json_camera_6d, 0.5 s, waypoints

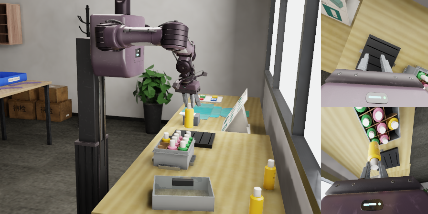R 139 -12 1660, 16 85 49, -86 -12 49, 23. L 211 -22 1958, 32 92 23, 9 22 -97, 35. Base. Camera 624, 2 -97 -23
{"right": {"position": [0.139, -0.012, 1.660], "rotation": [-0.482, 0.506, -0.715, -0.861, -0.122, 0.494], "gripper": 0.023}, "left": {"position": [0.211, -0.022, 1.958], "rotation": [0.943, -0.333, 0.009, 0.086, 0.217, -0.972], "gripper": 0.035}, "base": [0.000, 0.000, 0.000]}

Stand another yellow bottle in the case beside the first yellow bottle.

{"right": {"position": [0.048, 0.007, 1.701], "rotation": [-0.442, 0.512, -0.737, -0.886, -0.119, 0.448], "gripper": 0.018}, "left": {"position": [0.211, -0.022, 1.957], "rotation": [0.940, -0.340, 0.016, 0.096, 0.220, -0.971], "gripper": 0.035}, "base": [0.000, 0.000, 0.000]}
